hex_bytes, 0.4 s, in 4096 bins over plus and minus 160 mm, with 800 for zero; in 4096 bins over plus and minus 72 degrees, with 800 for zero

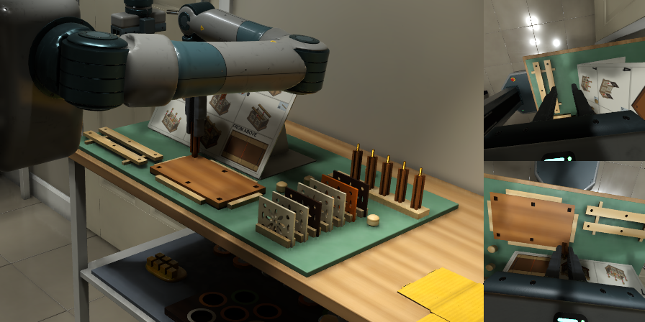R -78 650 1753, 0 100 0, -67 0 74, 15. L -226 581 1902, 0 100 0, 74 0 67, 38. Camera 747, 2 38 92, 100 -5 0

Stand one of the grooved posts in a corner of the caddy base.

7FC80686B800800800FFF7FF800800800800800B42
